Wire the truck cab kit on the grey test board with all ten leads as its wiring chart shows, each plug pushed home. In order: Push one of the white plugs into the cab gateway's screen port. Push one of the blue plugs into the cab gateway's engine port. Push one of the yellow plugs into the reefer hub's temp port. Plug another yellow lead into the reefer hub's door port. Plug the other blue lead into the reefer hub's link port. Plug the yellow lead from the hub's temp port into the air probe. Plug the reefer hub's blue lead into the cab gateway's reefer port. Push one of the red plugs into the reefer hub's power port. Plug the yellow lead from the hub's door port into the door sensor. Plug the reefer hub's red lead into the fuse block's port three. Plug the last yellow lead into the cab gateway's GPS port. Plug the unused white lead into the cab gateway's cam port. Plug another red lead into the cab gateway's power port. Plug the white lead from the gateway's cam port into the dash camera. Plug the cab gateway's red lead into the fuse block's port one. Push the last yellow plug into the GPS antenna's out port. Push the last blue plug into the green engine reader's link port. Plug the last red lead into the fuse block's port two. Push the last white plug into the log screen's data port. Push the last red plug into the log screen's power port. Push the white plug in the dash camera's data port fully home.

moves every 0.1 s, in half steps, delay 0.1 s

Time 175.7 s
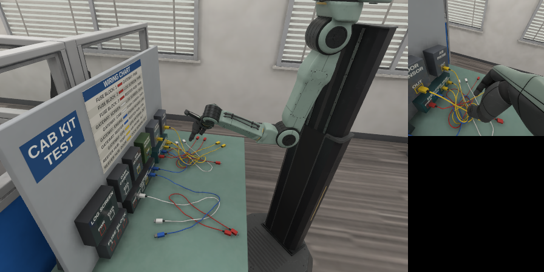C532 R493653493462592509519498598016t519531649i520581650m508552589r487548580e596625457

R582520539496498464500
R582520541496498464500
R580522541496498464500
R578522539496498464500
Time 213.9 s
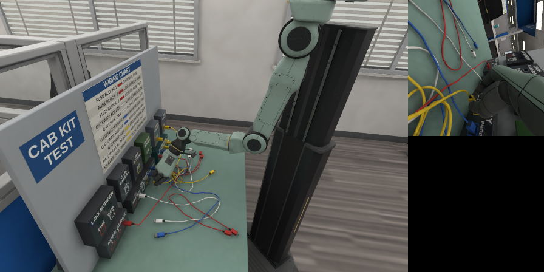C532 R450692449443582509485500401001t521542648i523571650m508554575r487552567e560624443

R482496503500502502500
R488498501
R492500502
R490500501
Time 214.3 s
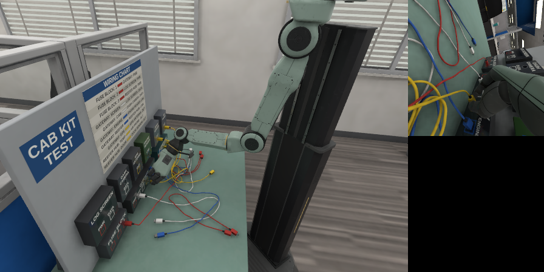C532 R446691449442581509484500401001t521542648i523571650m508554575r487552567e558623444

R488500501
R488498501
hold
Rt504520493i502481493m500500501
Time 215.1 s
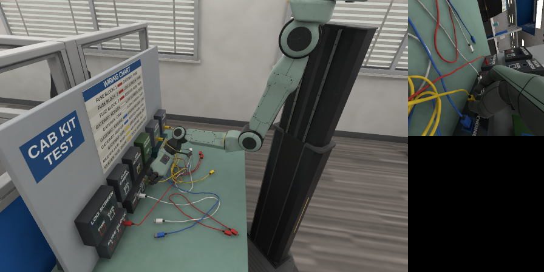C532 R443691450442581510484500401000t522543648i528570651m508554576r487552567e556623445

R500502498t503522492
Rt506526490i504474489
Rt506530487i505471487m500500501
hold
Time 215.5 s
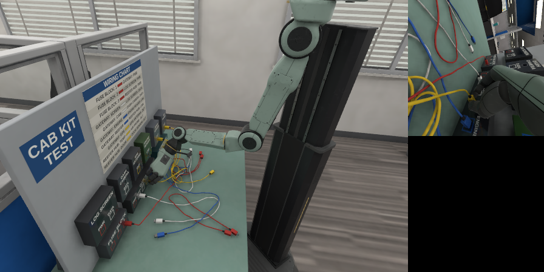C532 R443691450442581510484500401001t522542648i528570651m508555575r487552567e555623445

Ri499469485
Rt506532486i503466483
Rt507535484i505464482
Rt507537483
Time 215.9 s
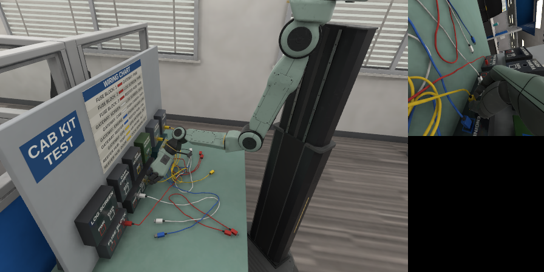C532 R444691449442581509484500401001t521542648i521571650m508555576r487552567e555623445

hold
hold
hold
hold
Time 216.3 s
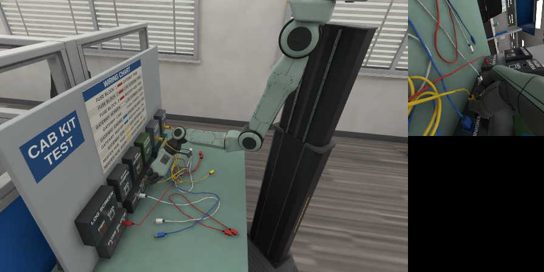C532 R444691449442581509484500401001t521543648i522571650m508555576r487552567e555623445

R508500500
R518500499
R524500497
R524498495t506534485i506467484
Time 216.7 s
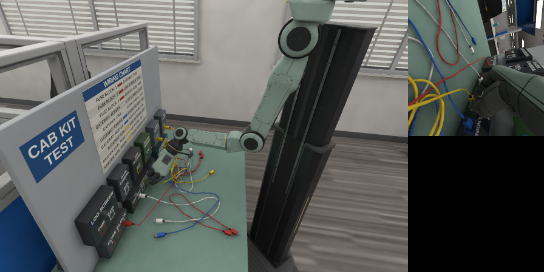C532 R446691449442581509484500401001t521543648i522571650m508555576r487552567e557623444

R516500497t505527489i505473489m500500499r500500499
Rt504520493i503480493m500500498
Rt504517494i503484494m500500499
Ri503483494
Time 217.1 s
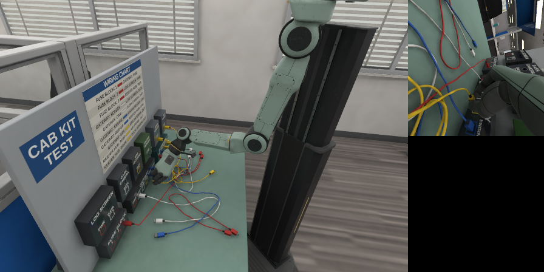C532 R449691449442581510484500401001t521542648i521571650m508555575r487552566e561624443

Rm500500501r500500501
hold
hold
Rt502516495
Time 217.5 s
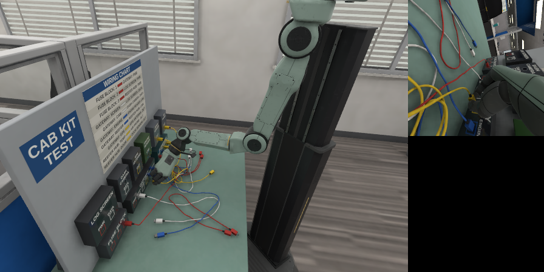C532 R449691449442581509484500401001t522542648i521572651m508555575r487552567e561624443

hold
hold
hold
Rt501517495
hold
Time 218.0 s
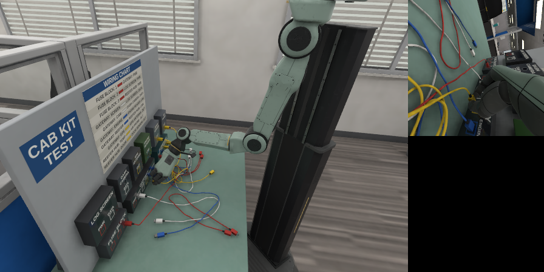C532 R449691449442581509484500401002t522542648i521571650m508555575r487552567e561624443

hold
hold
hold
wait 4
R494500500500494500500
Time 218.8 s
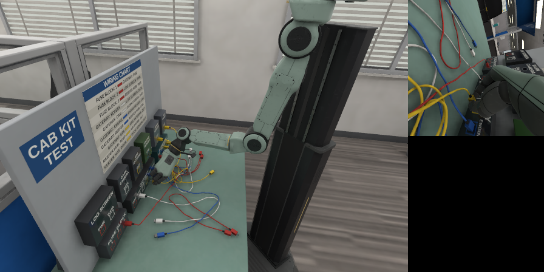C532 R449691449442581509484500401002t521542649i521571650m508555575r487552567e561624443

R488502501500488502500
R486500503
R490500501t501517494
R490500501
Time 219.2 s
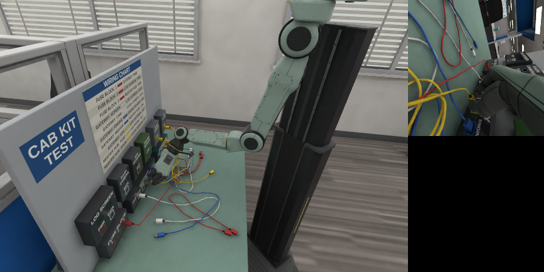C532 R447691449441581506489500401002t521542649i521571650m508555575r487552567e557623445

R490500501
R490500501
R488500501
hold
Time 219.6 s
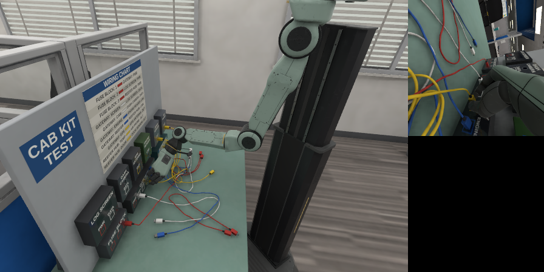C532 R445691449441581506489500401002t521542648i521571650m508555575r487552567e555623445

Rt501519493i503480492
Rt501522492i504476491r500499500
Rt502526490i505473489
Rt503530487i506470486
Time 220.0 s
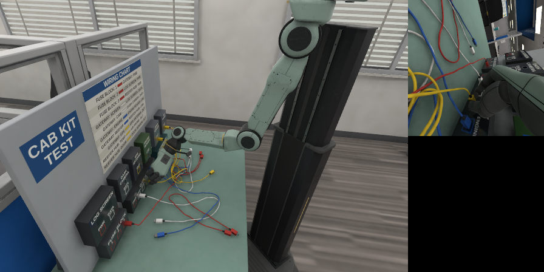C532 R444691450441581506489500401001t521542648i521571650m508555575r487552567e554622446

Rt503533485i507467484
Rt503537483i507464482
R496500500500498500500t503536483
R494500502500492502500
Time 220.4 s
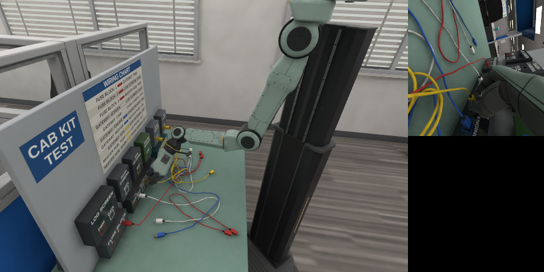C532 R444691450441581506489500401001t521543648i521571650m508555575r487552567e554622446

R490502503500486504500
R486504505500484502500
R484502505500486500500
R484502503500492500500
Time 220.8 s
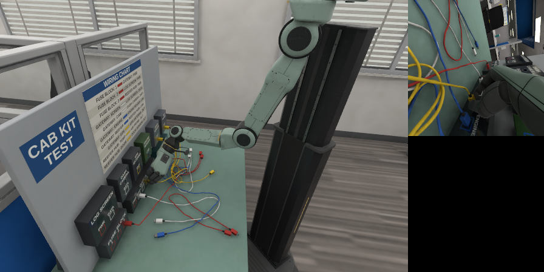C532 R443692450440580500499500400000t522543648i522571650m508555575r487551567e550621448

R480504503
R478504503
R476504503t501535484i507463481
hold
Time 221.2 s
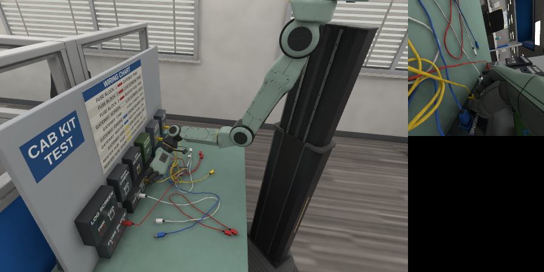C532 R441692450440580499501500400000t523544648i522571650m508555575r487551567e547620449

hold
R492502498502508502500
R504498494502516502500
R504498494500512500500
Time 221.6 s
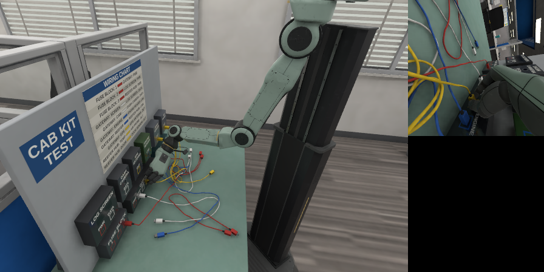C532 R441691450440580501499500400000t522544648i521571650m508555575r487551567e548620449

Rt503533485i507465483
hold
Rt504536483i507463481
hold
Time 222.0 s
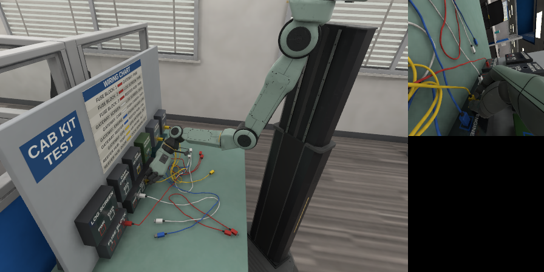C532 R442691450440580504494500400001t521543648i521571650m508555575r487551567e551621447

hold
Rt502519493i503480492
Rt499500500i499500500
Rt500499500i499500500
Ri500501500
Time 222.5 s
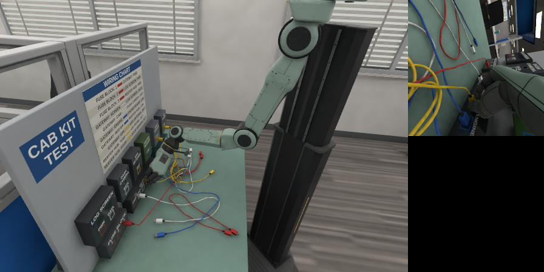C532 R442691450440580504494500400003t521541648i521572651m508555575r487551567e551621447

Rt500500499
Ri500501499
Rt500497499i499505499m500500501r500500501
Rt500492500i499507500m500500502r500498506
Rt499491500m500498505r500497508
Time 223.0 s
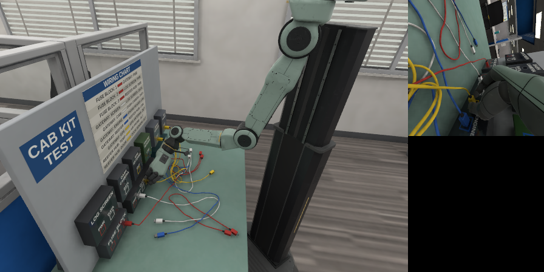C532 R442691450440580504494500400008t521538648i521576650m508555576r487551568e551621447

Rt499495501m500499507r500497508
R504492500t499499501m499499510r500499506
R512476499r500500504
R524460495m500500506r500500503
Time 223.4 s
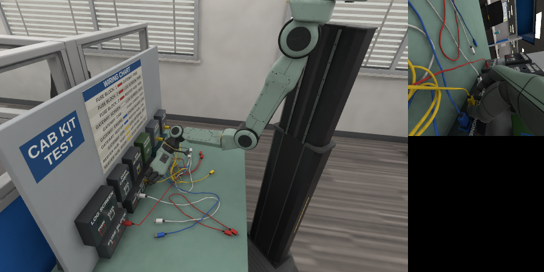C532 R443690450440580504494500400016t520532649i521580650m508553585r487548577e552622447

R538454494t500501500r500500502
R542456495m500500502
R538462494
R526474496
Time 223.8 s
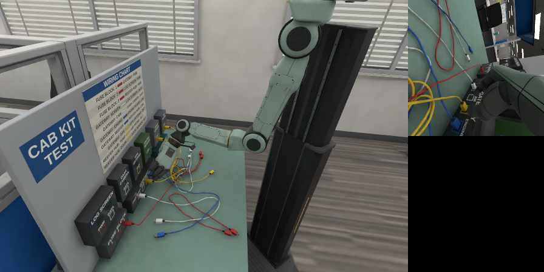C532 R451680449440580504494500400015t520532649i521580650m508553589r487548580e560624444

R510490499
R500498500
hold
hold
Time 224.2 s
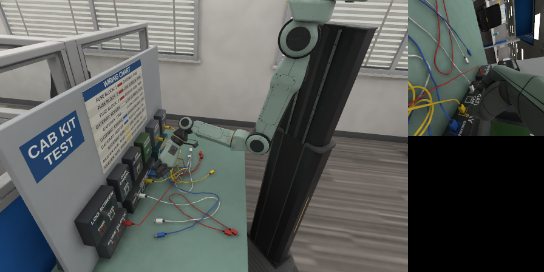C532 R453677448440580504494500400015t520532649i521580650m508553589r487548580e564624442

hold
R537474490t500499500
R571450482
R583444483500504500500
R581452493500510500500
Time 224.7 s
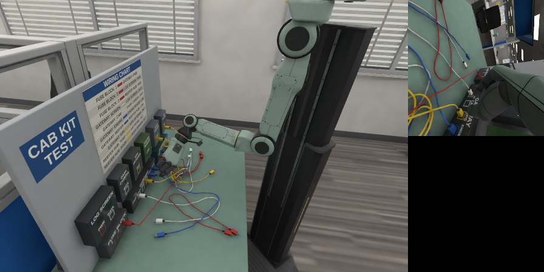C532 R460672446440580504494500400015t520532649i521580650m508553589r487548580e571625439

R563476514500522498500
R546496535500532498500
R535504544500534498500
R531506546502536496500
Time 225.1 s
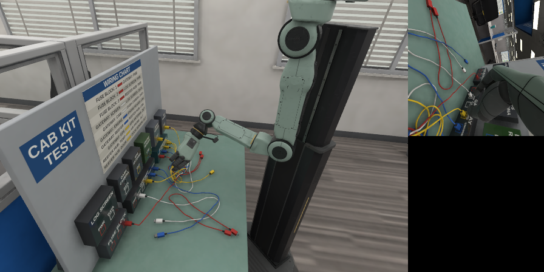C532 R475666449442580513478500402016t520531649i521580650m508553589r487548580e586625431

R529504546502536496500
R525504546502536498500
R519506547502536498500
R513504549502536498500
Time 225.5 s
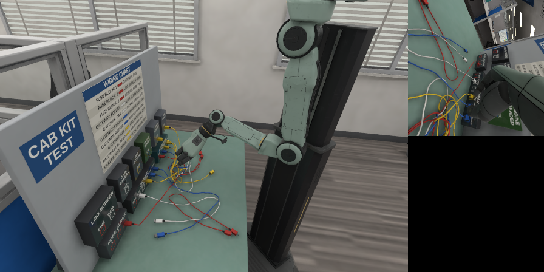C532 R482667460449582528453501412016t520531649i521580650m508553589r487548580e593623426

R509504551502536498500
R507506553500536498500
R505506554500536500500
R503506556502536500500
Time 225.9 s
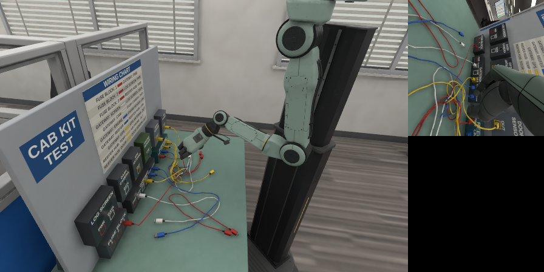C532 R485668472460582540431502428016t520531649i521580650m508553589r487548580e595623423

R501508556502536500500
R501508556502538500500
R501508556502536500500
R501510556502536500500
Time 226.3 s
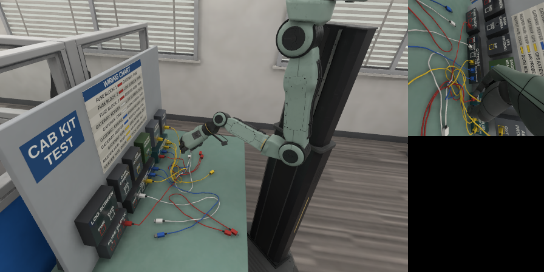C532 R486670485473582550413502450016t520531649i521580650m508553589r487548580e594623423

R501516558502536502500
R499520558502536502500
R499524558500536500500
R497526556500534500500
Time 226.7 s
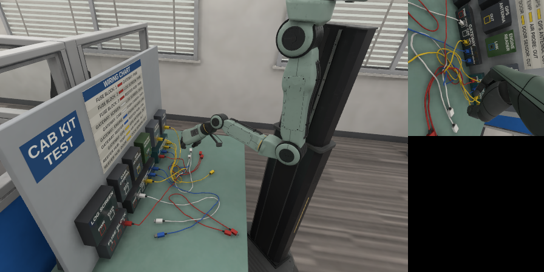C532 R486673499487582556403501476016t520531649i521580650m508553589r487548580e590624426

R495532552502530502500
R495536544502524502500
R498542526502516500500
R497542512
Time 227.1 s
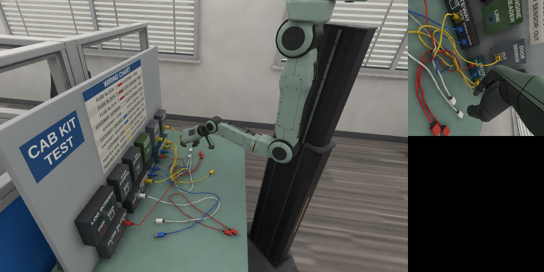C532 R486679509498582557400500497016t520531649i521580650m508553589r487548580e585625430

R498526502
hold
R500500498500500500500
R500500500
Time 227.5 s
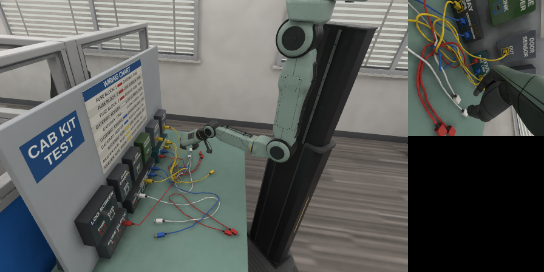C532 R486686512501582557400500501016t520531649i521580650m508553589r487548580e584625431

hold
hold
R500514500488498499500
R502526502478496501500
R500530504476496501500
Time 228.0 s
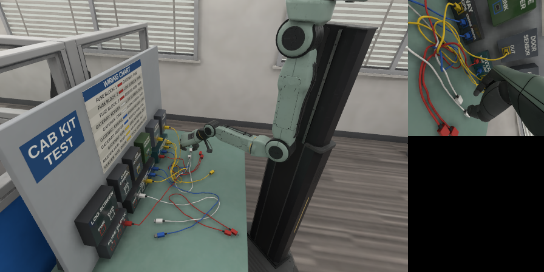C532 R486688511501585552400500501016t520531649i521580650m508553589r487548580e583625432

R500534502480496501500
R500536500488496499500
R500538500
R500532498
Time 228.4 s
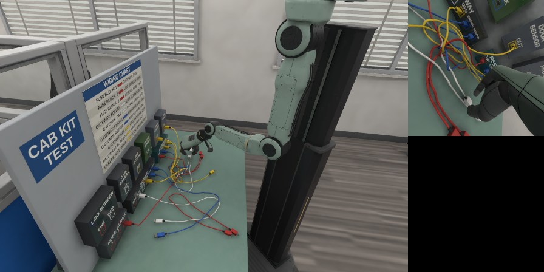C532 R486696512499591542400500498016t520531649i521580650m508553589r487548580e578625435

R500522498
R500510500
hold
Ri499501500
hold
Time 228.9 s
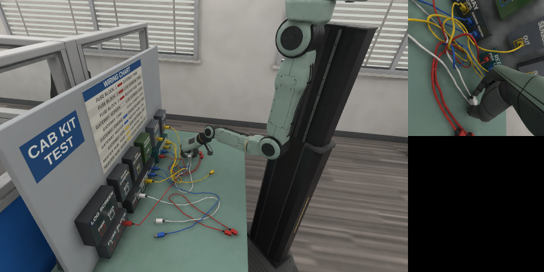C532 R486700511499591542400500497016t520531649i520580650m508553589r487548580e577625436

hold
Rt500505500i501496500
Rt500506500i501495500
Rt500506500i501494500
Rt500505500i501494500
Rt500505500i501493500
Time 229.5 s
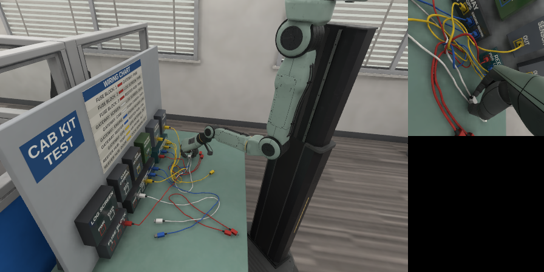C532 R486700512499591542400500498009t520537649i521577651m508553589r487548580e577625436

Rt500505500i501493500
Rt500505499i501492499
Rt500502499i501495498
Rt501516495i503481494m500500498r500500498
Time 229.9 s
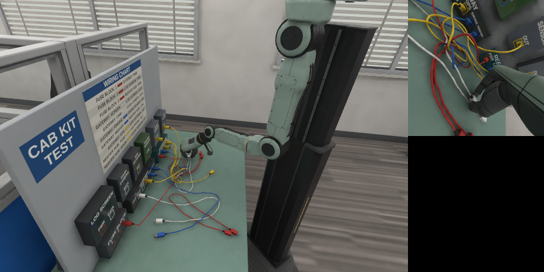C532 R486700512499591542400500498003t520541649i521573651m508553589r487548580e577625436

Rt503530488i506468486m500500496r500500496
Rt505539482i508460480
Rm500500496r500500496
Rm500500496r500500497
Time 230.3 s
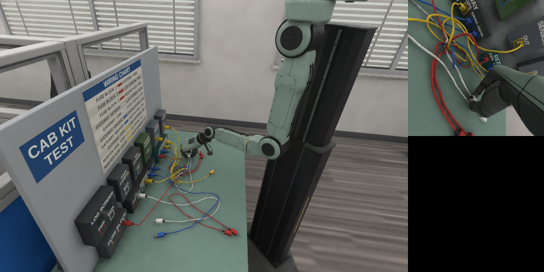C532 R486700512499591542400500498000t519543648i521571650m508553586r487548576e577625436

Rm500500496r500500497
Rm500500496r500501497
hold
Rm500500496r500501497
